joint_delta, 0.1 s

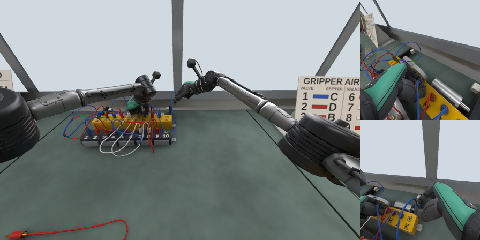R joints 94 17 -70 47 90 -44 36, 767 -12 151, 1 69 -72, 100 0 0, 3, tips 16 32 124, 17 56 126, 7 45 63, -10 43 56, -22 42 51. L joints 110 17 -106 59 61 -76 121, 747 151 87, 33 -16 -93, -43 -90 0, 10, tips 15 -29 124, 15 -64 126, 7 -44 74, -10 -40 66, -21 -39 59. Torso joints 171. Base. Camera 191 -4 430, 82 -4 -58, -4 -100 1

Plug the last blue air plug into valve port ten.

R500500500500500500500497t502515495i503483493m500500500r500500500l501500500 L499499500498500501500495t500496500i501505500m500500500r500500500l500500500
